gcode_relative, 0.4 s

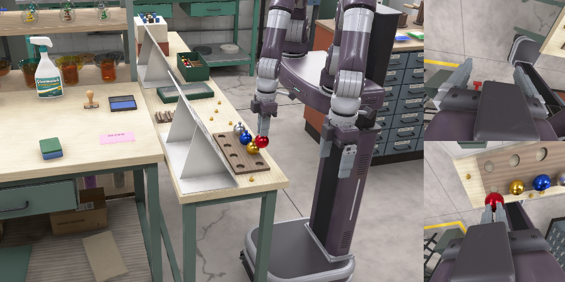R 297 145 143, 0 0 -100, 0 -100 0, 11. L 239 499 225, 0 0 -100, 0 -100 0, 94. Base. Camera 830 1361 841, -24 -84 -49, -96 27 2

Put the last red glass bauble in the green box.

T1 G91 G1 X0.3 Y0.0 Z13.3 A0.2 B-0.1 C0.0 S8.1
